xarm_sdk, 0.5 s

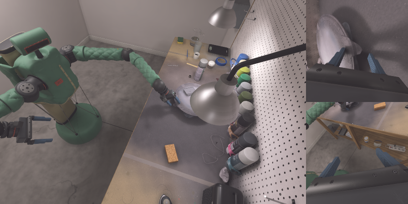R 544 -487 257, 55 54 -63, 64 -76 -10, 110. L 1112 59 52, 65 5 -76, -75 -7 -65, 69. Camera 1127 -677 985, -15 59 -80, 95 30 5
right.set_servo_cartesian([544.1, -486.7, 257.2, -171.5, -50.1, 33.6])
right.set_gripper_position(850)
left.set_servo_cartesian([1112.2, 59.4, 51.5, -139.2, -0.1, -85.1])
left.set_gripper_position(537)

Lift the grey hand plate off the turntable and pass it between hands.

right.set_servo_cartesian([544.0, -485.9, 258.0, -171.6, -50.1, 33.7])
left.set_servo_cartesian([1119.7, 47.4, 46.9, -140.1, -0.3, -84.2])
left.set_gripper_position(521)
